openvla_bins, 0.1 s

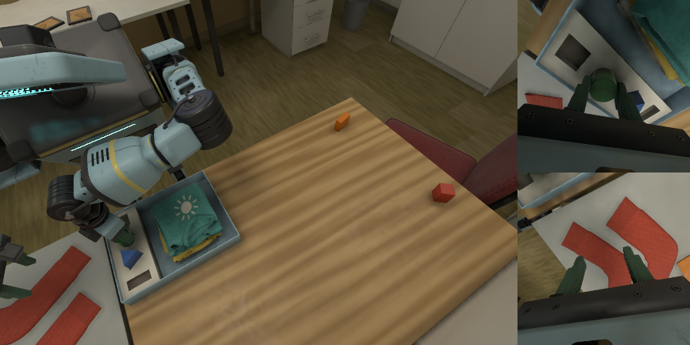R -495 221 545, 6 56 83, 35 77 -54, 59. L -362 167 684, 7 56 83, 87 37 -32, 38. Base. Camera 1456, -6 -56 -83

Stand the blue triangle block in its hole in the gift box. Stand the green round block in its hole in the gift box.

128 128 128 128 128 128 138 128 128 128 128 128 128 126 128 128 128
